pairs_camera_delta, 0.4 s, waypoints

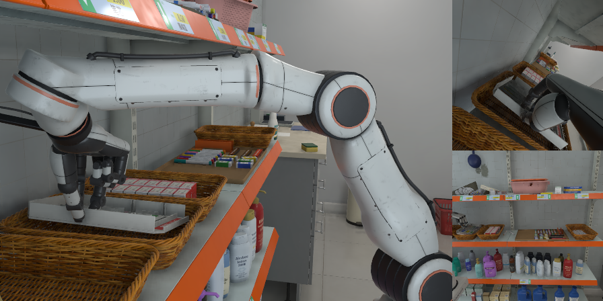R -258 103 800, -8 93 37, 10 -36 93, 0, tips 22 57 176, 35 77 179, 3 73 177, -14 61 79, -31 60 72. Base. Camera 357, 1 -98 -19

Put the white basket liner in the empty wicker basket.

position x=+1 y=+16 z=+8 rotation rx=-5.5 ry=-0.6 rz=+0.7 thumb thumb_x=+4 thumb_y=+31 thumb_z=-13 index index_x=-5 index_y=-20 index_z=-9 middle middle_x=+4 middle_y=-13 middle_z=-8 ring ring_x=+0 ring_y=+0 ring_z=+0 little little_x=+1 little_y=+0 little_z=+0 | base forward=+0 left=+0 turn_left=+0.0
